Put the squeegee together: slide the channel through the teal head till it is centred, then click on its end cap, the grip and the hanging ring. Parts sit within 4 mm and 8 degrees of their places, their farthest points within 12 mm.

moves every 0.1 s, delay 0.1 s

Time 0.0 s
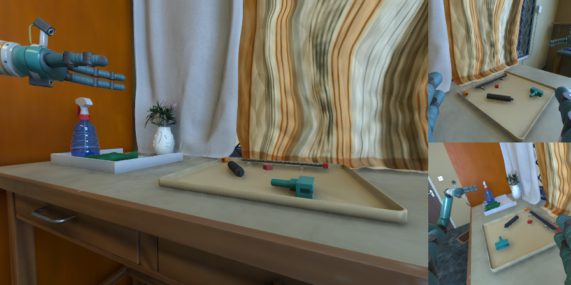C502 R594469293423508563563524574126t500425646i512574647m488574647e625519206 L446468346597507525525502403126t500575645i512426647m488426647e389524286 E516503

hold
Re503494493
Re508483483
Re510478477
Re509476477
Re508474478
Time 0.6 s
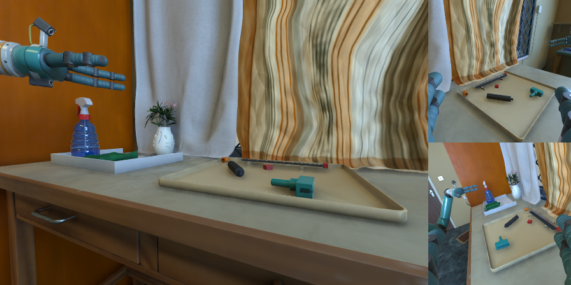C502 R594469293423508563563524574126t500425646i512574647m488574647e629510198 L446468346597507525525502403126t500575645i512426647m488426647e389524286 E516503

Re507474481
Re504484488
hold
hold
hold
B507499502
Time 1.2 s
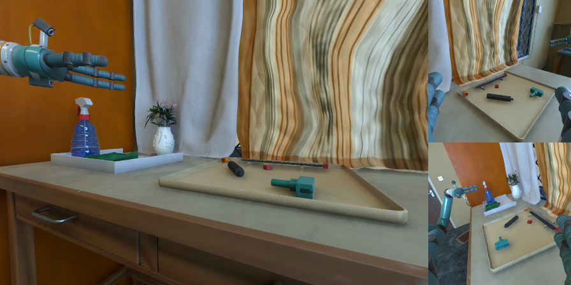C502 R594469293423507563563524574126t500425646i512574647m488574647e631503192 L446468346597507525525502403126t500575645i512426647m488426647e389524286 E516503

B520496507
B536493512
B548491515
B553491517
B551491516
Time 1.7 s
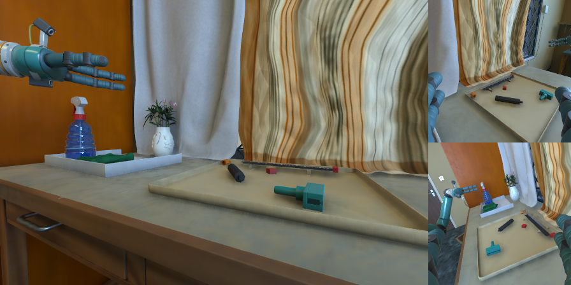C503 R598471303421508561561524576126t500425646i512574647m488574647e639505207 L449470351596507528528502404126t500575645i512426647m488426647e394526291 E516503

B542492514
B529495510
B513498505
hold
hold
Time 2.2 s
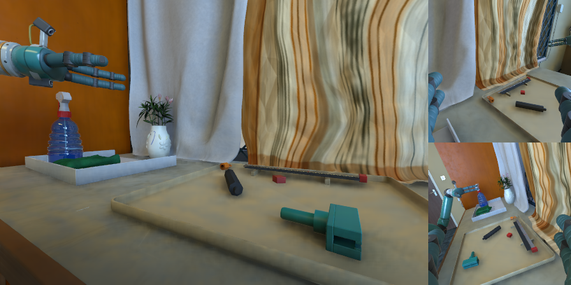C503 R595469296422508562561524575126t500425646i512574647m488574647e633503195 L446468347596507527527502404126t500575645i512426647m488426647e390523284 E516503

hold
hold
hold
hold
E499501
E485513
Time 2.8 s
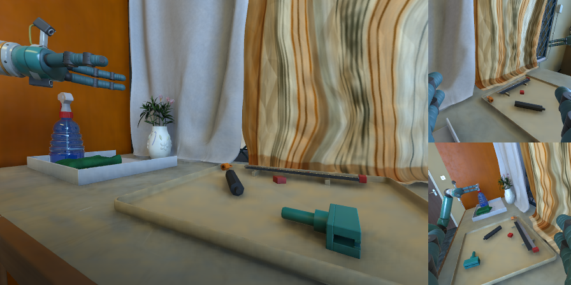C503 R594468294422507562562524575126t500425646i512574647m488574647e632503194 L446468346596507527526502404126t500575645i512426647m488426647e389523285 E516503

E461533
E441550
E438552
E456537
hold
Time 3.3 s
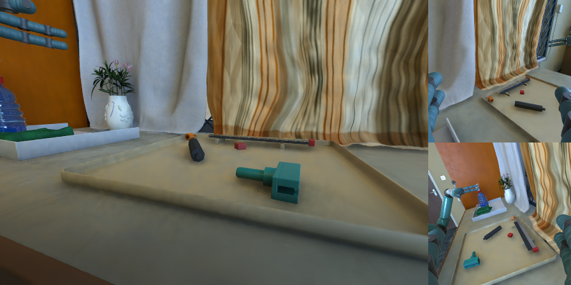C511 R583466309413507549549524584126t500425646i512574647m488574647e637500216 L428465336591507542542502409126t500575645i512426647m488426647e382520266 E503514

hold
hold
hold
hold
hold
R499501502496499501500t500504500i500496500m500496500 L505502498496501500500t500496500i500504500m500504500
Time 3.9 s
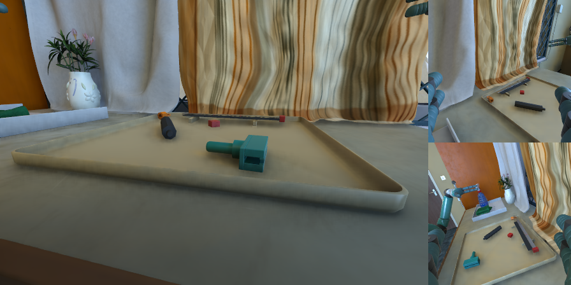C517 R572465319408507538538524589126t500425646i512574647m488574647e637500233 L416465327585507552552502415126t500575645i512426647m488426647e378520252 E500516

R497503504492499501500t500512500i500488500m500488500 L511504496492502500500t500488500i500512500m500512500
R494506507485497502500 L521508493485504500500t500488500i500512500m500512500
R492508510478496504500t500510499i500490499m500490499 L531512489478505500500t500490500i500511500m500511500
R490510513471496504500t500507500i500489500m500489500 L539515486472507501500t500493500i500511500m500511500
R489512515467496504500t500506500i500489500m500489500 L544517485468508502500t500495500i500511500m500511500
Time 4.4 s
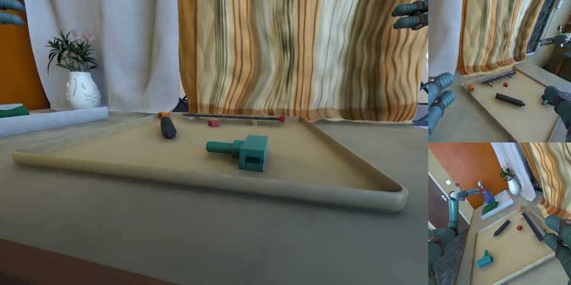C517 R569469323405514529532554578101t500440646i512558647m488558647e639490239 L429470322589522540545474415101t500560646i512442647m488442647e374514250 E500516

R488512516466496502500t500506500i500488500m500488500e503458523 L546517485467507504500t500495500i500511500m500511500
R488512515467498499500t500506500i500489500m500489500e501455522 L546517485468506506500t500494500i500511500m500511500
R489510513471500497500t500507500i500488500m500488500e498455520 L540515486472505508500t500492500i500511500m500511500
R490509511476501496500t500508500i500488500m500488500e495460519 L534513488477504509500t500492500i500511500m500511500
R491508511478502495500t500509500i500488500m500488500e494468517 L532511490479504510500t500491500i500512500m500512500
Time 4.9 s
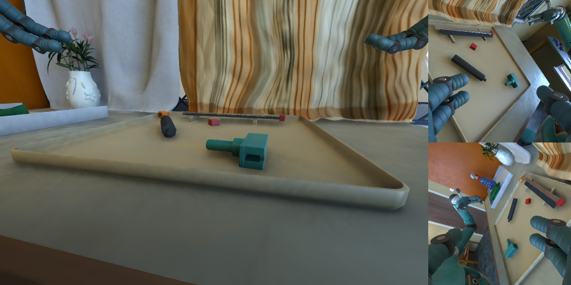C517 R563474330405528514531587537073t500450646i512540647m488540647e639467250 L452479313587548511543437436074t500550646i512459647m488459647e368497258 E500516

R492509511476504493500t500509500i500488500m500488500e494487519 L535513489479503513500t500491500i500512500m500512500
R491509512475506492500t500509500i500490500m500490500e494506524 L538513488479502516500t500491500i500512500m500512500e511468539
R489510513475508490500t500509500i500495500m500495500e493511525 L540514487480500518500t500491500i500506500m500506500e523478548
R488510513476510489500t500512500i500496500m500496500 L541514487482499521500t500489500i500505500m500505500e531482553
R488510512477513489500t500512500 L542515486485497523500t500488500
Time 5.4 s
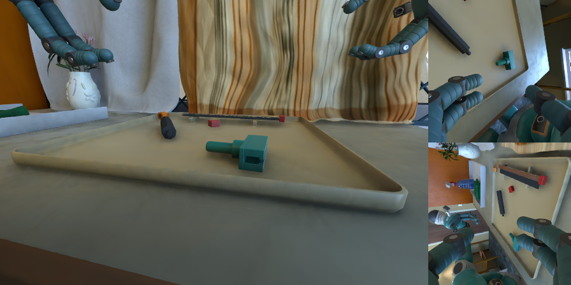C517 R558480336413548509547588491047t500464646i512528647m488528647e635467262 L472488306568572486563433460046t500536646i512473647m488473647e377482280 E500516

R487510512477517488500t500505499i500494499m500494499 L545516484488494527500t500496499i500505499m500505499
R487510513477521487500t500501500i500499500m500499500 L549517483492491530500t500498500i500501500m500501500
R487511514479524487500t500502500 L550517482498488530500t500496500
R486512513482527488500t500503500i500502500m500502500 L549518482504486529500
R486511513485529490500 L545518482508484526500i500499500m500499500
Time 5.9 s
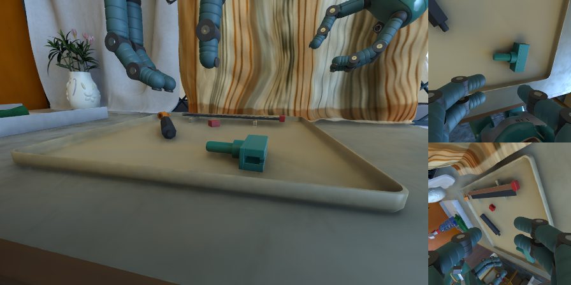C517 R551487343431571517550563440037t500472646i512525647m488525647e630464273 L497498297525596486594472481035t500528646i512475647m488475647e412469308 E500516

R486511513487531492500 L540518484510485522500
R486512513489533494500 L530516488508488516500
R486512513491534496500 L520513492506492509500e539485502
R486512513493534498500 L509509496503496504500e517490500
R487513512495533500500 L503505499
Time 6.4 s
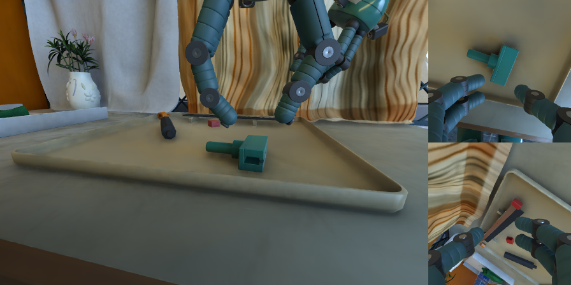C517 R544494351455581537509545411036t500473646i512526647m488526647e624463281 L510506292500600501600500497034t500526646i512475647m488475647e440460314 E500516

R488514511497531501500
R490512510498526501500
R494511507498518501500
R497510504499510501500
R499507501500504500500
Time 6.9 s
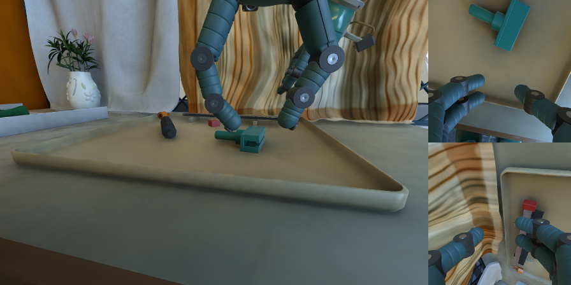C517 R540500356471582548472541413036t500473646i512526647m488526647e619465288 L510506292500600501600500498034t500526646i512475647m488475647e440460314 E500516

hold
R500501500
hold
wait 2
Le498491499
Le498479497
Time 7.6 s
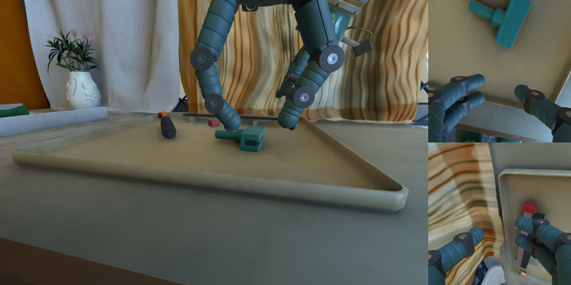C517 R540501356472583549471541414036t500473646i512526647m488526647e619466288 L510506292500600501600500498034t500526646i512475647m488475647e439459314 E500516

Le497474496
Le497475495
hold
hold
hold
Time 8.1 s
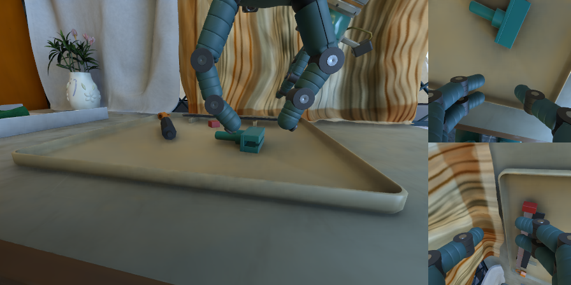C517 R540501356472582549471541414036t500473646i512526647m488526647e619466288 L510506292500600501600500497034t500526646i512475647m488475647e438450312 E500516

hold
L500499500
L500497500
L500493501
L500490502
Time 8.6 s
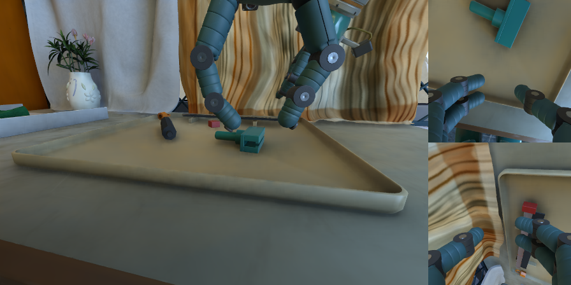C517 R540501356472583549471541414036t500473646i512526647m488526647e619466288 L510505292500600501600500497034t500526646i512475647m488475647e438449312 E500516

L502490509500501500500
L503491517500502500500
L504496524500503500500
L505502527500503500500
L504508522500503500500
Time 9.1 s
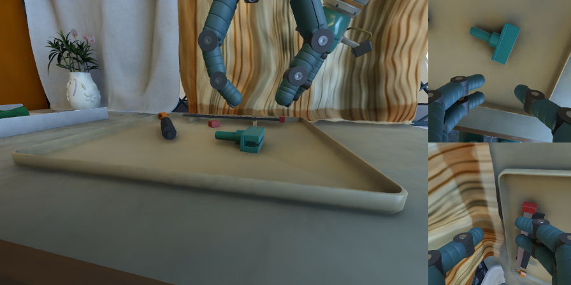C517 R540501356472583549471541414036t500473646i512526647m488526647e619466288 L512502302500600500600500494034t500526646i512475647m488475647e438449312 E500516

L502511514
L501511507
L501508502
L500505500
hold
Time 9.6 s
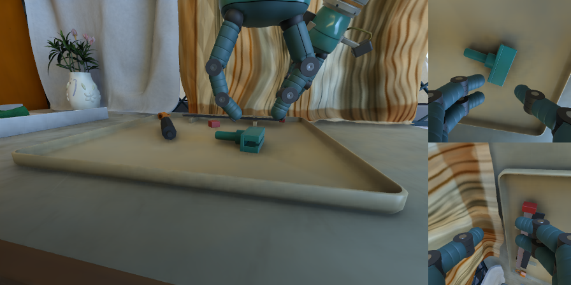C517 R540501356472583549471541414036t500473646i512526647m488526647e619466288 L513507306500600500600500492034t500526646i512475647m488475647e438452312 E500516

hold
hold
R500502500 L500501500
R501504500499501500500 L500502500
R502509501 L499505499
R502513501500501499500 L499508499499500500500e498500500
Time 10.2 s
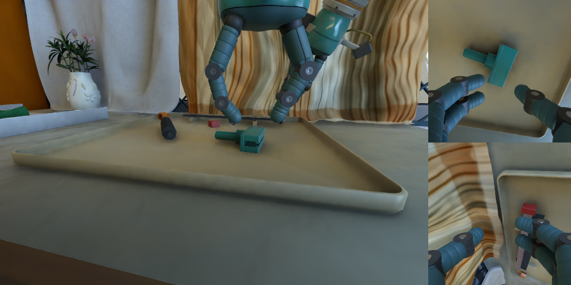C517 R540503356472583548471541413036t500473646i512526647m488526647e619467288 L512508305500600500600500492034t500526646i512475647m488475647e438453313 E500516

R501516501 L499511499e500502500
R501515501500501500500 L499513499t500495500i500505500m500505500
R501512500 L499515499t500487500i500512500m500512500
R500510500 L499515500t500487500i500513500m500513500
R500506500 L500510500t500496499i500503499m500503499
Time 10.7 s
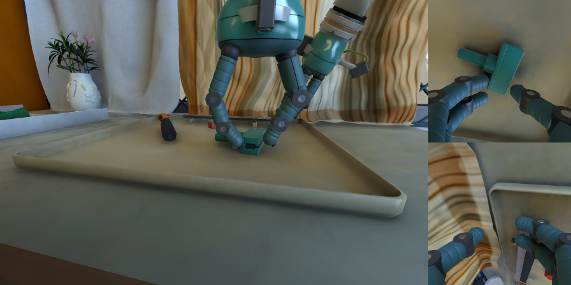C517 R541511356473583549470541414036t500473646i512526646m488526647e619470288 L512515305501600500600499492017t500517646i512482647m488484647e437457313 E500516

R500504500 L500505500t500488494i500509496m500508496
L500503500t500478488i500518492m500514493
R500501500 Lt500473484i500524489m500519491
Lt500475487i500525489
Li500529487m500508497
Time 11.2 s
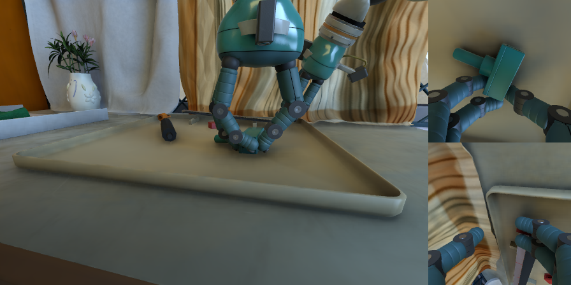C517 R541512356473583549470541414036t500473646i512526646m488526646e619470288 L512517305501600500600499492004t500512643i512480647m488500639e437457313 E500516

Li500530487m500503500
hold
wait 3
Rm500501501 L499498501
L499494501
L500488501i500531486m500503498
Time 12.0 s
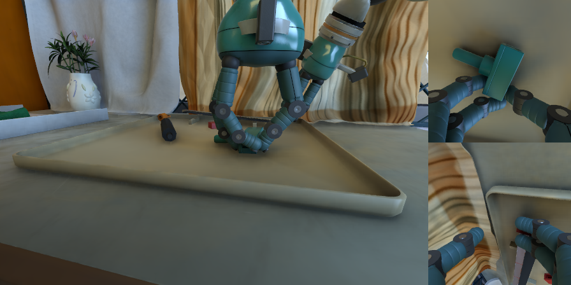C517 R541512356473583549470541414036t500473646i512526646m488526647e619470288 L512516305500600500600500492004t500511643i512479647m488501640e437457313 E500516

L499482501500501500500t500479489i500533485
L495480507500505500500
L489482515500510501500
L482489526501516501500
Rm500501499 L476494534501521502500
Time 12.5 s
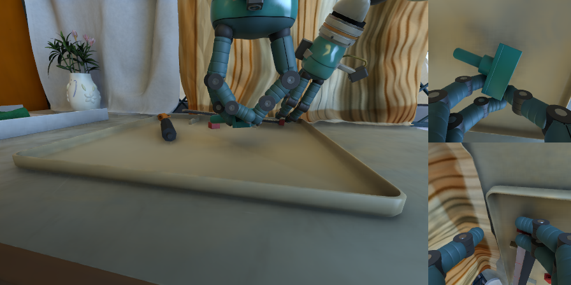C517 R541512356473583549470541414037t500473646i512526646m488526647e619470288 L509507310500600500598500482003t500511643i512479647m488501640e433453312 E500516

L471498539501525502500
L469499542501527502500
L468500544501528502500
L468500544501528502500t500480490i500533484
L468500543502529502500
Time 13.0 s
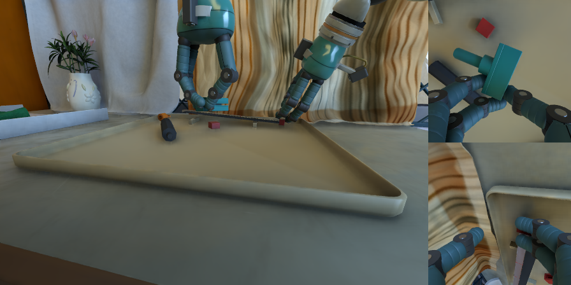C517 R541512356473583549470541414037t500473646i512526646m488526646e619470288 L492506332497600502579504439003t500511643i512479647m488501640e422456310 E500516

Rm500500501 L468500543502529502500
R500501500 L468501543501528502500
R500502500 L469500544501528502500
R500503500 L469500543502529502500
R500503500 L470501542502528502500
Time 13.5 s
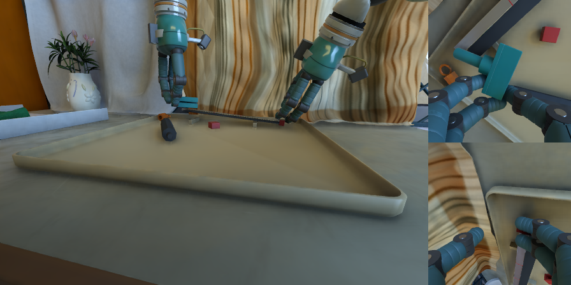C517 R541512356473583549470541414036t500473646i512526646m488526647e619471288 L475506356496600506537507408004t500511643i512479647m488501640e417458309 E500516

R500503500 L474503536501524501500
L480506529501520501500
Rm500501500 L488509519501513501500i500534483
L495511510501507501500
Rm500502500 L500510504
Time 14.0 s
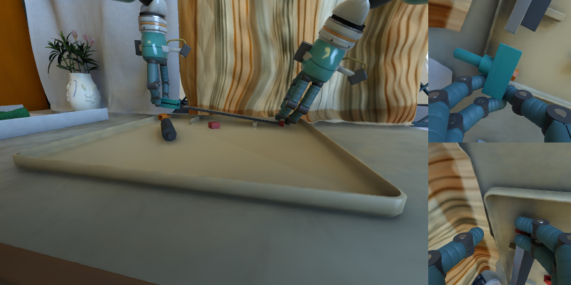C517 R541513356473583549470541414036t500473646i512525646m488525647e619471288 L464509371497600509503509400004t500511643i512479647m488501640e417460310 E500516

Ri500501501 L501508500501501500500
L501505500
R500502500i500502501 L500502500
Lt500481490i500534482
Rm500503501
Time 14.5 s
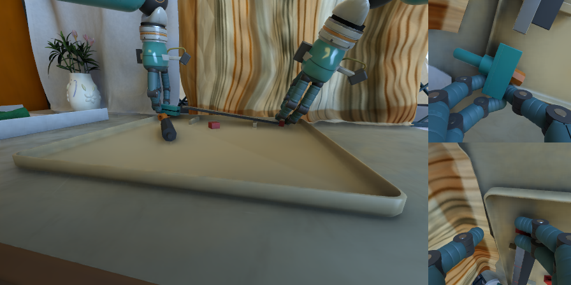C517 R541513356473583549470541414036t500473646i512525647m488525646e619471288 L464512372497599510501510401004t500511643i512479647m488501640e417461310 E500516

hold
hold
L501499500
L502498500
Ri500503501m500504501 L503496499501501500500
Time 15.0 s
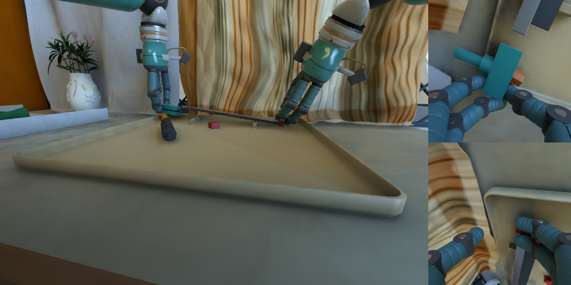C517 R541513356473583549470541414036t500473646i512525647m488525646e619471288 L465512372497599510501510401004t500511643i512480647m488501640e417461310 E500516

L504495499502501500500
L505494499502501500500
Ri500503500m500504501 L505495499502501500500
L504497499
L502498500t500481491i500534482
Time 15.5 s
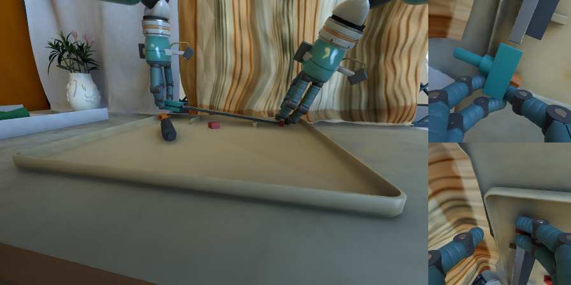C517 R541513356473583549470541414036t500473646i512526647m488525646e619471288 L467509371497599514500514401004t500511643i512480647m488501640e417460310 E500516

Rm500505501
hold
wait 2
Ri500501500
hold
L500500500499499499500
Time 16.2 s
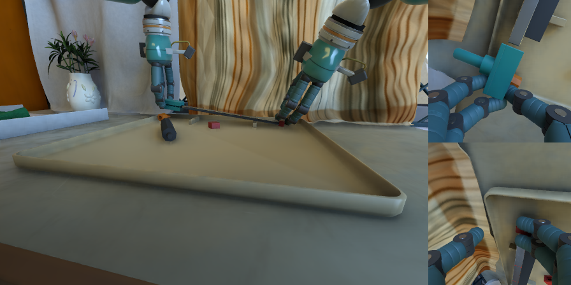C517 R541513356473583549470541414037t500473646i512527646m488525646e619471288 L467509371497599513500513401004t500512644i512480647m488501640e417460310 E500516

Ri500500501
L502500500
Rm500506502 L504501499
L506501498
L508501497
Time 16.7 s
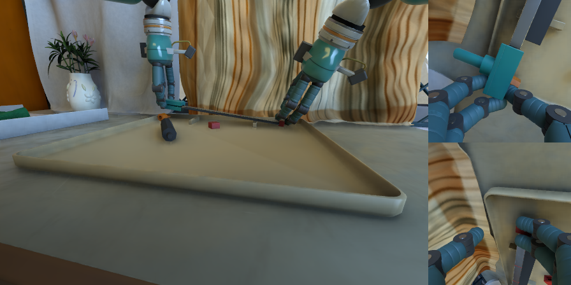C517 R541513356473583549470541414037t500473646i512527647m488525647e619471288 L468509371498599513501513401004t500512644i512480647m488501640e418460310 E500516

Ri500499500 L511501497
Rm500506501 L513501497
L515501496
Rm500507501 L514501496
L513501496t500476486i500527489m500504498
